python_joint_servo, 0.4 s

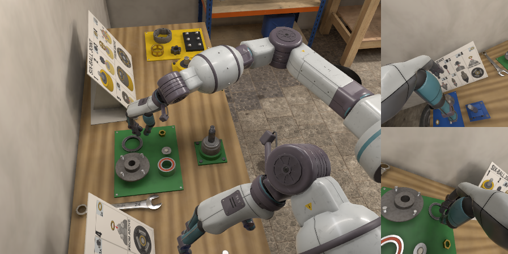R joints -41 102 78 96 63 -67 55, 772 -622 895, 1 0 -100, 85 -53 1, 6, tips 21 44 154, 33 70 155, 9 72 155. L joints 149 25 -79 103 79 -98 76, 705 -56 1178, 0 0 -100, -100 0 0, 119, tips 21 14 152, 30 -130 154, 6 -130 154. Torso joints 281. Base. Camera 857 223 1876, -20 -62 -76, -96 30 1
right.servo_j([-0.718, 1.773, 1.366, 1.671, 1.091, -1.165, 0.966])
right.gripper.move(0.006)
right.move_thumb(0.021, 0.044, 0.154)
right.move_index(0.033, 0.070, 0.155)
right.move_middle(0.009, 0.072, 0.155)
left.servo_j([2.606, 0.434, -1.372, 1.790, 1.377, -1.710, 1.321])
left.gripper.move(0.119)
left.move_thumb(0.021, 0.014, 0.152)
left.move_index(0.030, -0.130, 0.154)
left.move_middle(0.006, -0.130, 0.154)
torso.move(0.281)
base.move(0.000, 0.000, 0.000)

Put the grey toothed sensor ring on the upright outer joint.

right.servo_j([-0.733, 1.802, 1.349, 1.618, 1.098, -1.122, 0.951])
right.gripper.move(0.041)
right.move_thumb(0.021, 0.026, 0.154)
right.move_index(0.034, 0.090, 0.155)
right.move_middle(0.009, 0.090, 0.155)
